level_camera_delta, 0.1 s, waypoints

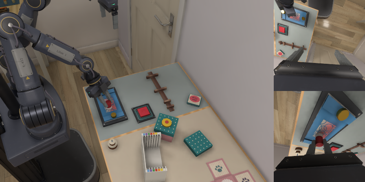R -141 885 694, 39 88 -27, 57 0 82, 26. L -132 616 982, 0 100 0, -54 0 84, 110. Base. Camera 1794, 0 76 66, 100 0 0

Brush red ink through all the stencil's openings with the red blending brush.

R504502474499499500474 L500500500500500500500 B500500500
